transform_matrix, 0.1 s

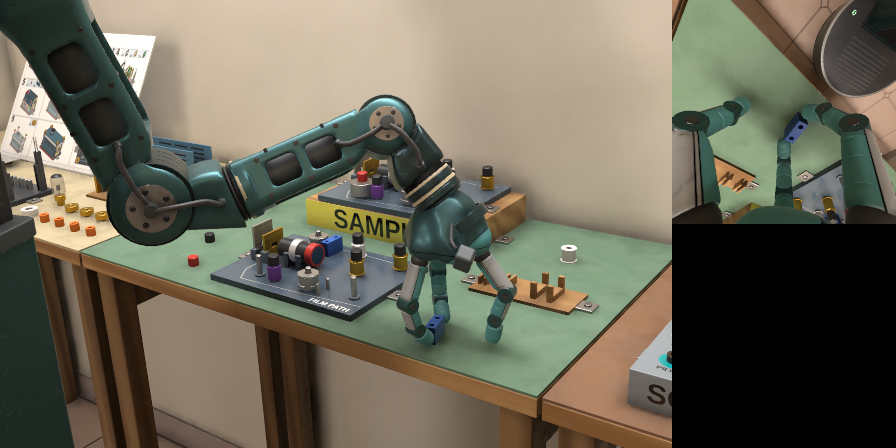R 275 -380 21, 0 0 -100, 6 100 0, 62, tips 0 -52 152, 28 16 153, -28 16 153. Base. Camera -588 -613 480, 86 37 -35, 37 -93 -6
matrix: -0.998 0.062 0.001 0.275 0.062 0.998 -0.002 -0.380 -0.001 -0.002 -1.000 0.021; gripper: 0.062; thumb: 0.000 -0.052 0.152; index: 0.028 0.016 0.153; middle: -0.028 0.016 0.153
base: 0.000 0.000 0.000

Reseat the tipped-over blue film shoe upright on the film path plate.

matrix: -0.998 0.063 0.002 0.274 0.063 0.998 -0.004 -0.377 -0.002 -0.004 -1.000 0.021; middle: -0.027 0.016 0.153
